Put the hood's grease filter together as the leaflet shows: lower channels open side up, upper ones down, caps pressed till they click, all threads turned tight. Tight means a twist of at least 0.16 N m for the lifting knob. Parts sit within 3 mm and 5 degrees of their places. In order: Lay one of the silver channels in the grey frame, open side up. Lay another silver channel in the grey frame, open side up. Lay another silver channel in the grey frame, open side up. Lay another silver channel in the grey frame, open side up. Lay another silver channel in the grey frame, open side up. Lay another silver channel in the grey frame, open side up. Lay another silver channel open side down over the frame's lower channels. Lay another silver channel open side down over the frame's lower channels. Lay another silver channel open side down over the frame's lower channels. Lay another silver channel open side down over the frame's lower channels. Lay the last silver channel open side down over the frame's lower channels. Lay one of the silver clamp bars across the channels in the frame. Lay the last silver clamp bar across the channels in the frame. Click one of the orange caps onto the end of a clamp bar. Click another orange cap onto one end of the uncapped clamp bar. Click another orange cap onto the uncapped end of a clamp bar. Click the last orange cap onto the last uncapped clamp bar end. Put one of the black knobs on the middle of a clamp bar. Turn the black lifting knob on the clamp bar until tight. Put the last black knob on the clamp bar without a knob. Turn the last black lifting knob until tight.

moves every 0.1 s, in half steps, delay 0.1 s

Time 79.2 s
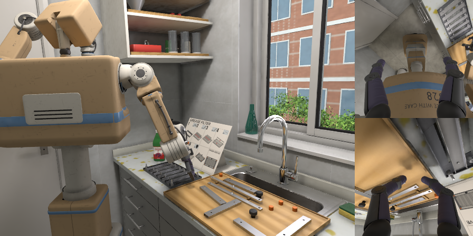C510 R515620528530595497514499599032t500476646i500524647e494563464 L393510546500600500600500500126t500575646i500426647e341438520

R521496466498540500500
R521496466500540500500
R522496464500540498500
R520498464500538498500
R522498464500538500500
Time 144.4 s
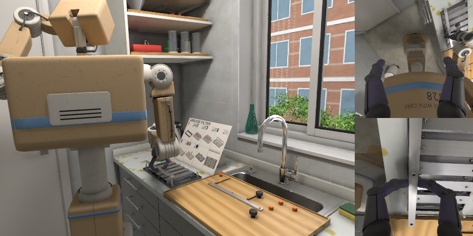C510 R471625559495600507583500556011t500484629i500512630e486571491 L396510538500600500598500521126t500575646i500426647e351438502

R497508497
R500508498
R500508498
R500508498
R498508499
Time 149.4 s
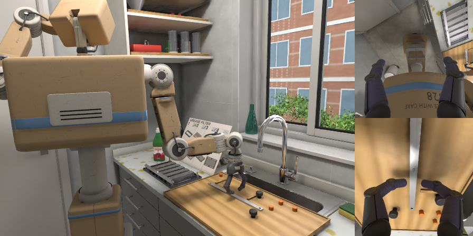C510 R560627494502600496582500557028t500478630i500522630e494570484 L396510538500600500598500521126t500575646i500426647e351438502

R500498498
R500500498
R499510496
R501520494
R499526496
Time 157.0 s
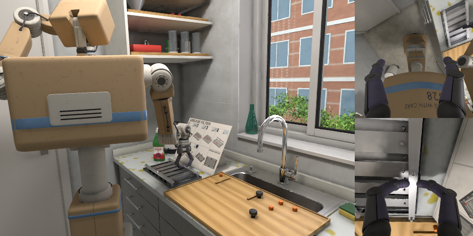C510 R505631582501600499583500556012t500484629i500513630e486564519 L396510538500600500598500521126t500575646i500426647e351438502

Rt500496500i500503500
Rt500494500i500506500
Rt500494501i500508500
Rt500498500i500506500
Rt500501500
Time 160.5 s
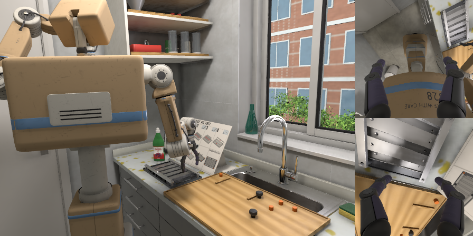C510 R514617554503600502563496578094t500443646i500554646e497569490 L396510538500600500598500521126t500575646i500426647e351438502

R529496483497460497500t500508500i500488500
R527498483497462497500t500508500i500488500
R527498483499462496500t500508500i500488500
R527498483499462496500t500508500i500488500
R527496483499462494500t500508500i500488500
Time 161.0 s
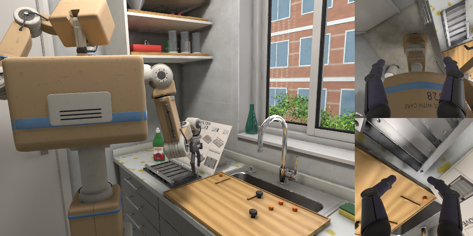C510 R521617550505600502532496595066t500453646i500536647e496570487 L396510538500600500598500521126t500575646i500426647e351438502

R525496484499462494500t500510500i500488500
R527496485499460496500t500512500i500495500
R527498485500460498500t500512500i500495500
R527498485499462496500t500512500
R525496486499462496500t500502500i500494499
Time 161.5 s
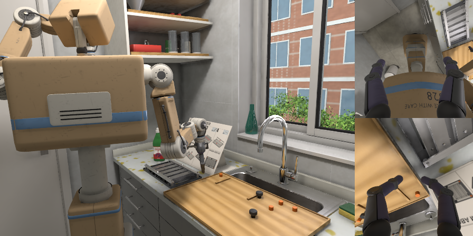C510 R529617546507600504497497600037t500469646i500523647e493570486 L396510538500600500598500521126t500575646i500426647e351438502

R525496486499462496500t500509497i500483494
R527498485501460496500t500503499i500496499
R529498485501462496500t500511497i500489496
R528496487501462498500t500500502i500509503
R528496487500462498500
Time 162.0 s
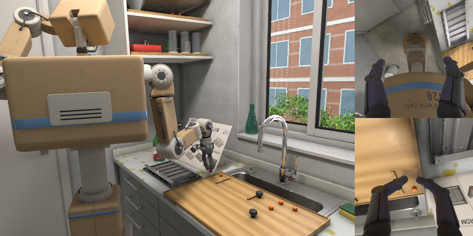C510 R536617543509599507463497593016t500480644i500512644e489571488 L396510538500600500598500521126t500575646i500426647e351438502

R530498489501460496500i500510503
R532498488501460496500
R531496491501462496500
R533496492501460496500
R532496495503462495500
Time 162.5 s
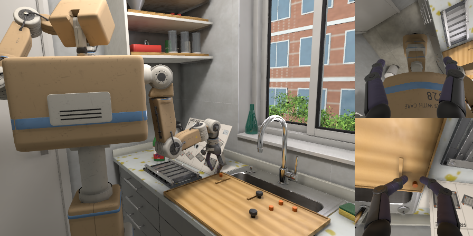C510 R544617541507599510433497574025t500479646i500521646e487571494 L396510538500600500598500521126t500575646i500426647e351438502

R532496495503462495500
R532496495503462495500
R531498499503460495500
R528498506503460497500
R521498518503462497500
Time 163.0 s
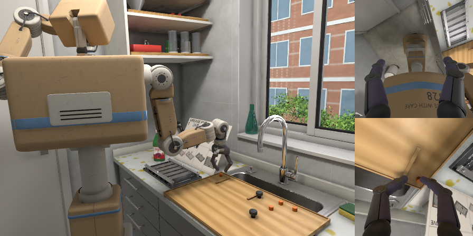C510 R553618541506599516411498546025t500479646i500521646e489569501 L396510538500600500598500521126t500575646i500426647e351438502

R507502537503466495500
R493510549503472495500
R487518542503482497500
R489520525
R492512510502498500500
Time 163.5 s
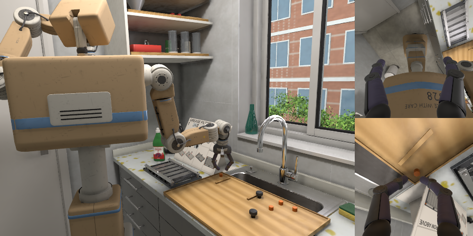C510 R554620550504598519402500521025t500479646i500521646e492568507 L396510538500600500598500521126t500575646i500426647e351438502

hold
hold
R500496498500500500500
hold
hold
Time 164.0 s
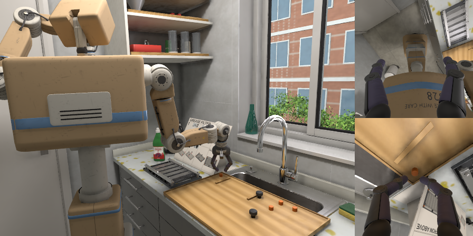C510 R554622552504598520402500519025t500479646i500521646e492568507 L396510538500600500598500521126t500575646i500426647e351438502

hold
hold
R499496496
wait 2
R497498497
R495504497
R491508496500500498500
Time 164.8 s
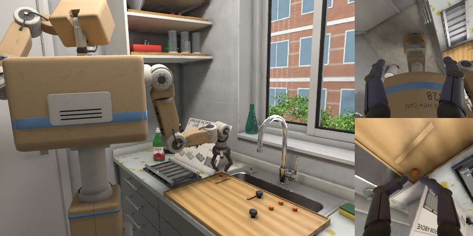C510 R554622551504598520402500519025t500479646i500521646e492568507 L396510538500600500598500521126t500575646i500426647e351438502

R493512496
R497512497
R500514498
R500516498
R497512497
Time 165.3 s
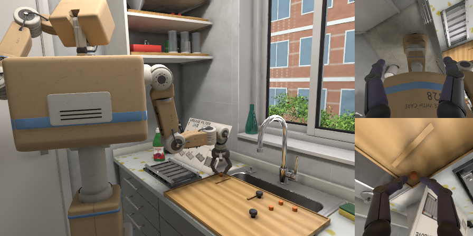C510 R553626551504598519402500519025t500479646i500521646e491568506 L396510538500600500598500521126t500575646i500426647e351438502

R497506497
hold
hold
R500496498t500505500i500496500
hold
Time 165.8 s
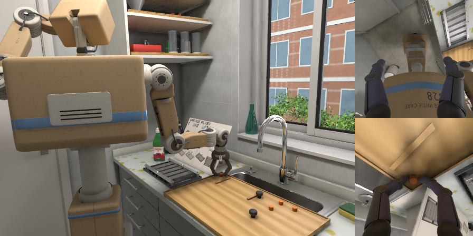C510 R553628551504598519402500519025t500479646i500521646e491568506 L396510538500600500598500521126t500575646i500426647e351438502

Rt500505500i500495500
Rt500504500i500495500
Rt500503499i500497499
Rt500508497i500489496
R498494499t500513494i500482492
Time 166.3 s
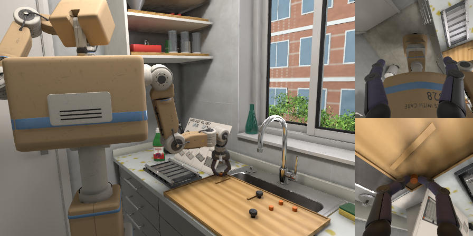C510 R553628551504598519402500519015t500485646i500516647e491568506 L396510538500600500598500521126t500575646i500426647e351438502

R500480498i500481492
R498462492500498500500t500513495
R492446473500494500500i500481492
R480440459500492502500t500513495
R453440474498492500500t500512495e466506487
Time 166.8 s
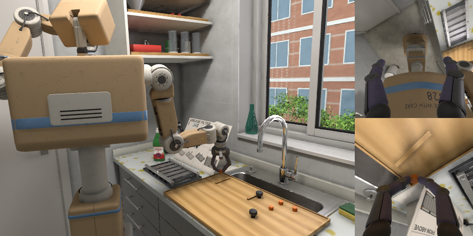C510 R552620548504598520401501517012t500486646i500515646e490568506 L396510538500600500598500521126t500575646i500426647e351438502

R424446501496492501500i500483493e463508476
R408456530496494501500t500511495e469506472
R407468551496494501500i500484493e479502482
R413482566496494501500t500511496e492500492
R418492573499494502500e501500504
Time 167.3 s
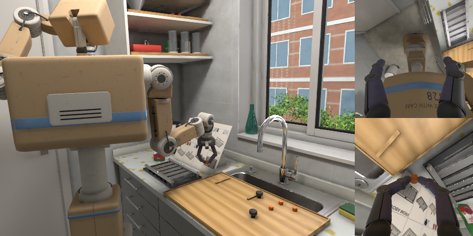C510 R533610553504598517401502512012t500486646i500515646e481570501 L396510538500600500598500521126t500575646i500426647e351438502

R422500580500492502500
R423504584500492502500
R429508582502492501500t500510495i500485494
R430510586503492503500t500510496i500486495
R429512584503492503500
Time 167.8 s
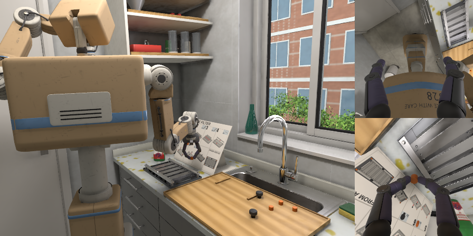C510 R514611574502599516400501505012t500486646i500515646e484569504 L396510538500600500598500521126t500575646i500426647e351438502

R428512587504492501500i500485494
R429512584504490501500
R429510582504490501500
R429510582504492501500t500509496i500486494
R429510582504492501500
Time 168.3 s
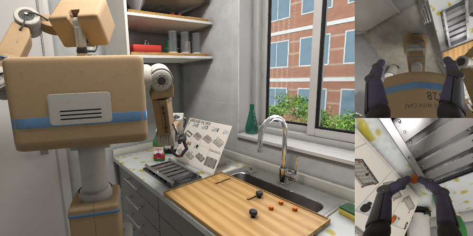C510 R496615597500598518400500498012t500486646i500515646e485565518 L396510538500600500598500521126t500575646i500426647e351438502

R436508577504494501500
R444506569504494499500
R461508552
R475508533t500510496i500485494
R489504513
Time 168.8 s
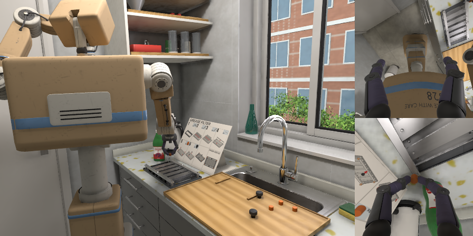C510 R483618614500598519400501493012t500486646i500515646e483555534 L396510538500600500598500521126t500575646i500426647e351438502

hold
hold
hold
hold
R497502497
R495506497
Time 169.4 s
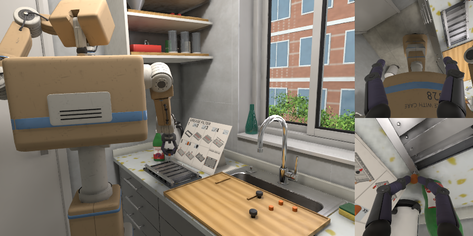C510 R482619616499598520400501493012t500486646i500515646e483554536 L396510538500600500598500521126t500575646i500426647e351438502

R495508497
R497506497
R499508496
R499508496
R499508496
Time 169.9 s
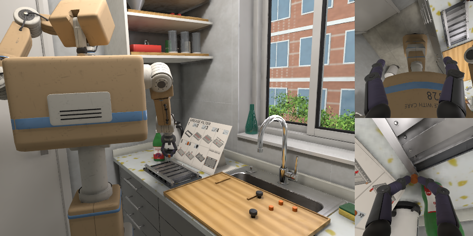C510 R482622616499598520400501493012t500486646i500515646e483554536 L396510538500600500598500521126t500575646i500426647e351438502

R499508496
R499510496
R498506499
hold
R499496496
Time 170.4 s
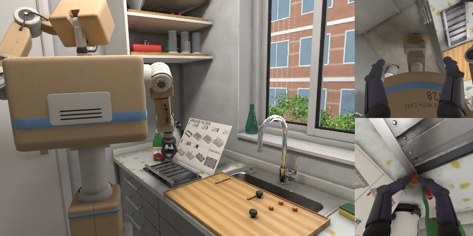C510 R482624616499598520400501493012t500486646i500515646e483553537 L396510538500600500598500521126t500575646i500426647e351438502

hold
hold
hold
hold
hold
Rt500508497i500488496
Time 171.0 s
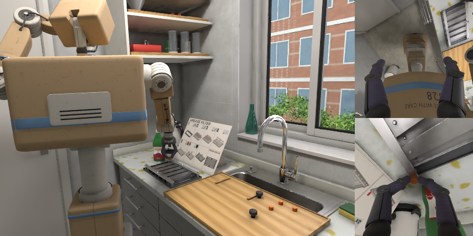C510 R482624616499598520400501493012t500486646i500515646e483553537 L396510538500600500598500521126t500575646i500426647e351438502

Rt500503499i500496499
Rt500499500i500501500
Rt500497500i500503500
Rt500495500i500505500
R497496497t500493500i500506500
Rt500495500i500504500
hold
R500492498
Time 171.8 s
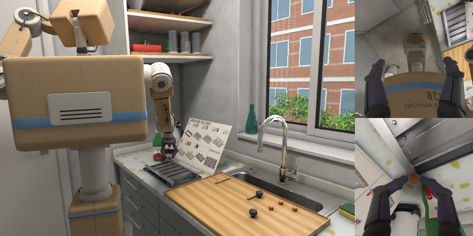C510 R482624616499598520400501493026t500478646i500521646e483553537 L396510538500600500598500521126t500575646i500426647e351438502

R498478499
R498466499
R495474497t500504499i500495499
Rt500501500i500501500
R498496499t500503499i500496499
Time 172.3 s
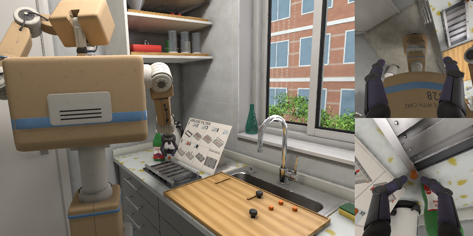C510 R481620616499598520400501493026t500478646i500521646e483554536 L396510538500600500598500521126t500575646i500426647e351438502

Rt500499501i500501501
hold
Rt500503501i500497501
Rt500505500i500495500
Rt500506500i500495500
Rt500506500i500495500
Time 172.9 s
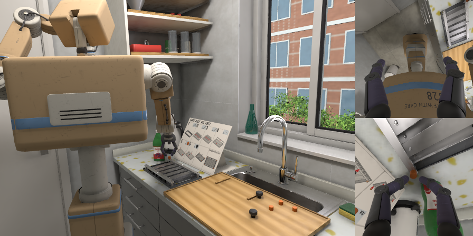C510 R481620616499598520400501493019t500482646i500518647e483554536 L396510538500600500598500521126t500575646i500426647e351438502

Rt500505500i500495500
Rt500506500i500495500
Rt500506500i500495500
Rt500506500i500495500
Ri500495500
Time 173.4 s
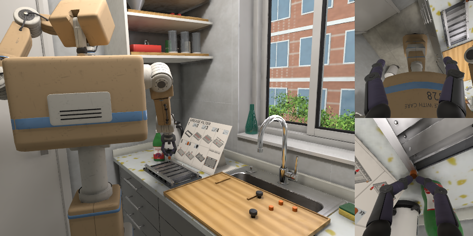C510 R481620616499598520400501493003t500491646i500511647e483554536 L396510538500600500598500521126t500575646i500426647e351438502

R499498496i500494500
R499500496t500507497i500491496
R499502496t500508496i500489495
R499504496t500515492i500478488
R499504496t500522487i500469480
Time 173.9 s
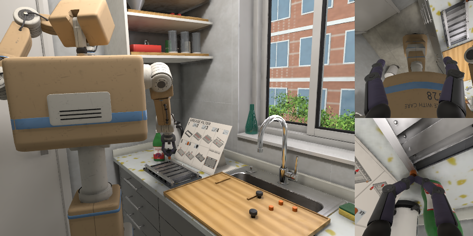C510 R481620616499598520400501493000t500495646i500507647e483554536 L396510538500600500598500521126t500575646i500426647e351438502

R501504496t500521488
R501506496
hold
R501508496
R501510498
R501512496
R501514496
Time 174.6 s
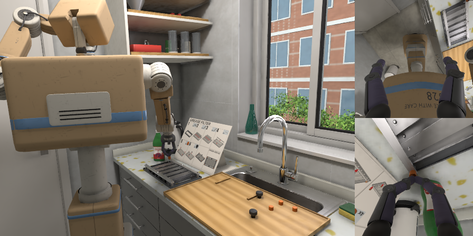C510 R481620616499598520400501493000t500497645i500507646e483553537 L396510538500600500598500521126t500575646i500426647e351438502

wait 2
R501506496t500519489i500470482
R501498496t500513493i500477488
R501496496t500494499i500499497
Rt500484501i500513500
Rt500483501i500515501
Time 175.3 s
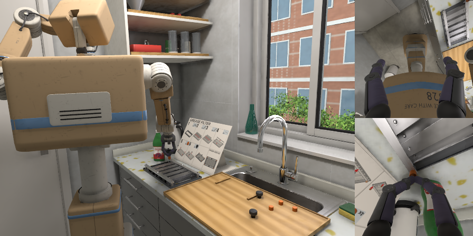C510 R481620616499598520400501493000t500495645i500507646e483553537 L396511539500600500598500521126t500575646i500426647e351438502

hold
hold
hold
Ri500501500
R499498496
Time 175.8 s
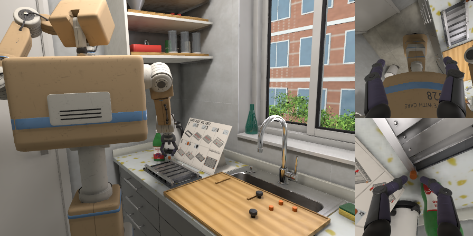C510 R481620616499598520400501493026t500478646i500521647e483554536 L396510538500600500598500521126t500575646i500426647e351438502

R499508496
R499520496
R500518498
R500508498
R500500498
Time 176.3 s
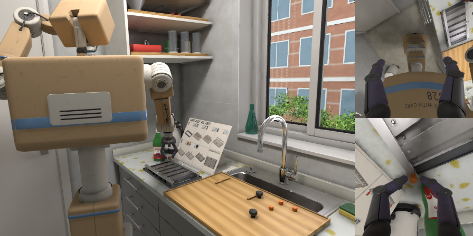C510 R481624616499598520400501493027t500478646i500522647e483553537 L396510538500600500598500521126t500575646i500426647e351438502

hold
hold
Rt500505500i500494500
hold
Rt500505500
Rt500505500i500495500
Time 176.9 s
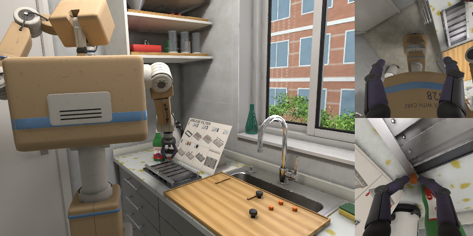C510 R481625616499598520400501493018t500482646i500517647e483553537 L396510538500600500598500521126t500575646i500426647e351438502

Rt500503499i500496498
Rt500506497i500491496
Rt500509496i500486494
R497496497i500487495
Rt500509496i500487495
R497492497
R499490496t500510496
R497490497
R497488497
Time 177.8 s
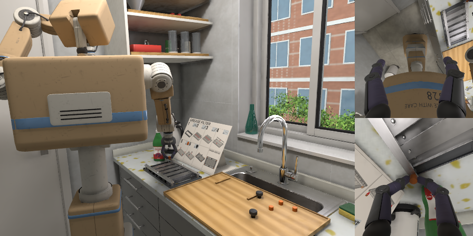C510 R481625616499598520400501493013t500484646i500514646e483553537 L396510538500600500598500521126t500575646i500426647e351438502

hold
hold
hold
R499494496
hold
hold
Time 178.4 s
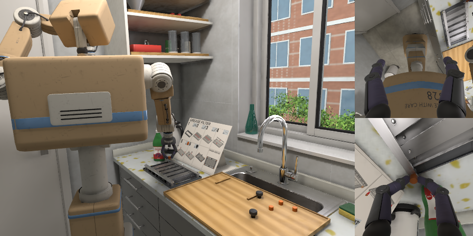C510 R481624616499598520400501493013t500484646i500514646e483553537 L396510538500600500598500521126t500575646i500426647e351438502

hold
Rt500506498i500492497
Rt500501500i500499500
Rt500498500i500502500
Rt500496500i500504500
Rt500495499i500506499
Rt500496500i500505500
R499498496
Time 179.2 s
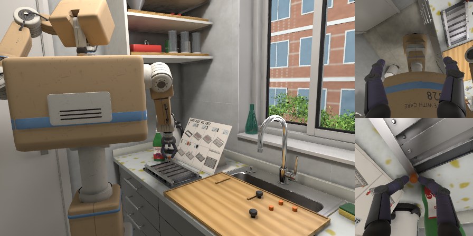C510 R481624616499598520400501493021t500480646i500518646e483553537 L396510538500600500598500521126t500575646i500426647e351438502

hold
R499490496
R501472494
R506460480500502502500
R522462454499504502500
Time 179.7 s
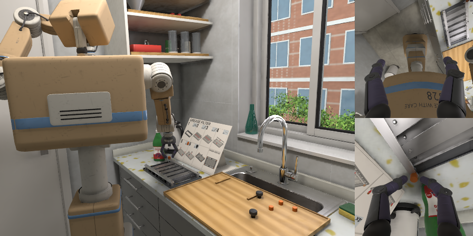C510 R482622616499598520400501493026t500478646i500521646e483554536 L396510538500600500598500521126t500575646i500426647e351438502

R541474429496508501500
R555486411494510501500
R560494406492512502500
R562496405492512502500
R564496407492514500500
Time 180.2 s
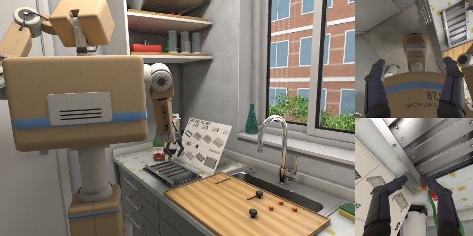C510 R492617599499598517400499500026t500478646i500521646e484564521 L396510538500600500598500521126t500575646i500426647e351438502

R565496409492514500500
R565496409492514500500
R566496406492514500500
R566498404492514500500
R564498407492514500500
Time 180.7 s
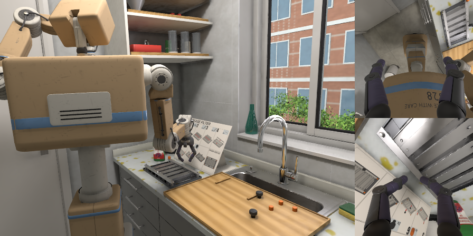C510 R509616575499599512401498512026t500478646i500521646e483569507 L396510538500600500598500521126t500575646i500426647e351438502

R564496405491514498500
R564496407493514497500
R564496407493514497500e506504466
R562496407496516499500e507504470
R562498405495516497500e506502474
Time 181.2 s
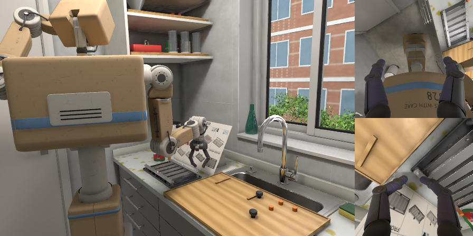C510 R526616552501600507403499524026t500478646i500521646e482570497 L396510538500600500598500521126t500575646i500426647e351438502

R561498403495516497500e505502478
R561496403495516497500
R560496406498514499500
R561498403498516499500
R561498401497516497500
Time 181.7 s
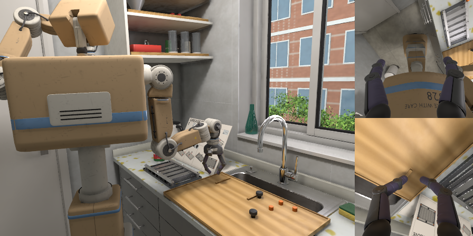C510 R542616528503600504407501537026t500478646i500521646e483571493 L396510538500600500598500521126t500575646i500426647e351438502

R560498404497516497500
R561496403498516499500
R561496403500516498500
R561498403500516498500
R564498405500516498500
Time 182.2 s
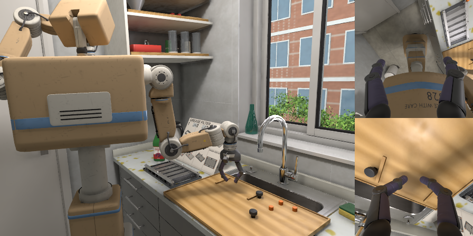C510 R558616504504600503413502550026t500478646i500521646e490570493 L396510538500600500598500521126t500575646i500426647e351438502

R567498408500516498500
R571498409500514500500
R572500415499514502500
R573502419497514503500
R571508426497512503500
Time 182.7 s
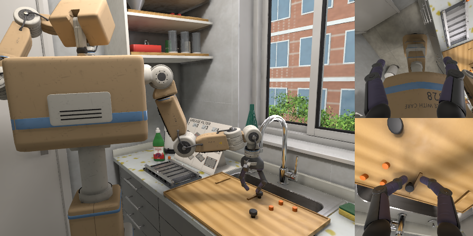C510 R576617481503600503421501561026t500478646i500521646e507566488 L396510538500600500598500521126t500575646i500426647e351438502

R558512443497508503500
R539518464
R520518479496502501500
R506510490
hold
